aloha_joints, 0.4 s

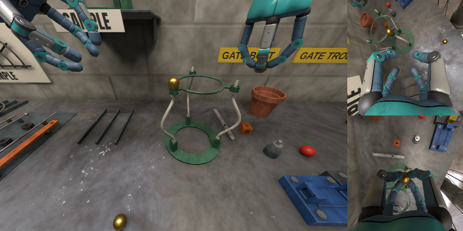R joints 85 46 -72 105 88 -100 -71, 436 -170 270, 6 -20 -98, -83 53 -16, 16, tips 0 -15 121, 15 0 121, 0 15 122, -15 0 122. L joints 51 71 -41 128 -77 61 -108, 367 162 298, 7 -65 -76, -99 -16 5, 43, tips 0 28 123, 28 0 123, 0 -28 123, -28 0 123. Torso joints 580. Base. Head 3 37. Camera 163 4 328, 80 4 -60, 5 -100 0
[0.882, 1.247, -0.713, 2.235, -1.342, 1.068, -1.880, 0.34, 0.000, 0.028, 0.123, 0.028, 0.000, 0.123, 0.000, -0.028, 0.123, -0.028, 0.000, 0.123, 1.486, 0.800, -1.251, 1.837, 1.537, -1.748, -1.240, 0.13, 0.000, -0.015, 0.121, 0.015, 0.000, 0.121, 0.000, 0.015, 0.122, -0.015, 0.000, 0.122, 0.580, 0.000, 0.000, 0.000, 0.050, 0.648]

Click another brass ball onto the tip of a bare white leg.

[0.880, 1.246, -0.714, 2.235, -1.344, 1.067, -1.881, 0.34, 0.000, 0.028, 0.123, 0.028, 0.000, 0.123, 0.000, -0.028, 0.123, -0.028, 0.000, 0.123, 1.531, 0.691, -1.279, 1.824, 1.550, -1.736, -1.289, 0.01, 0.000, 0.020, 0.089, -0.029, 0.000, 0.071, 0.000, -0.029, 0.070, 0.029, 0.000, 0.070, 0.582, 0.000, 0.000, 0.000, 0.050, 0.648]
